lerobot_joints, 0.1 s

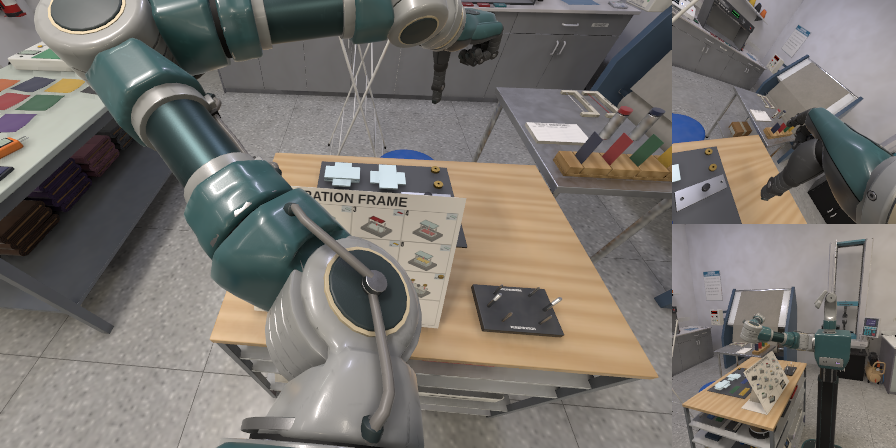R joints 112 37 61 122 106 39 134, -125 -627 424, -33 -29 -90, -65 -62 44, 72, tips 15 -12 123, 15 105 124, 6 44 75, -10 40 66, -21 39 60. Torso joints 723. Base. Head -86 50. Camera 57 -83 640, 5 -64 -77, -100 -7 0
{"j1.pos": 112.2, "j2.pos": 36.9, "j3.pos": 61.2, "j4.pos": 121.9, "j5.pos": 106.1, "j6.pos": 39.0, "j7.pos": 134.4, "grip.pos": 75, "thumb_x.pos": 15.1, "thumb_y.pos": -12.3, "thumb_z.pos": 123.0, "index_x.pos": 15.1, "index_y.pos": 105.4, "index_z.pos": 123.7, "middle_x.pos": 5.9, "middle_y.pos": 43.7, "middle_z.pos": 74.8, "ring_x.pos": -9.8, "ring_y.pos": 40.2, "ring_z.pos": 65.8, "little_x.pos": -21.3, "little_y.pos": 39.3, "little_z.pos": 59.5, "t1.pos": 722.9, "forward.pos": 0.0, "left.pos": 0.0, "turn_left.pos": 0.0, "pan.pos": -85.8, "tilt.pos": 50.1}

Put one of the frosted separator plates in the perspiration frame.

{"j1.pos": 112.1, "j2.pos": 35.8, "j3.pos": 64.8, "j4.pos": 122.0, "j5.pos": 104.7, "j6.pos": 49.1, "j7.pos": 134.2, "grip.pos": 75, "thumb_x.pos": 14.9, "thumb_y.pos": -12.0, "thumb_z.pos": 123.1, "index_x.pos": 15.5, "index_y.pos": 105.6, "index_z.pos": 124.2, "middle_x.pos": 6.0, "middle_y.pos": 43.7, "middle_z.pos": 75.0, "ring_x.pos": -9.9, "ring_y.pos": 40.2, "ring_z.pos": 65.8, "little_x.pos": -20.6, "little_y.pos": 39.1, "little_z.pos": 60.1, "t1.pos": 723.9, "forward.pos": -0.1, "left.pos": 0.1, "turn_left.pos": 0.0, "pan.pos": -85.7, "tilt.pos": 50.1}
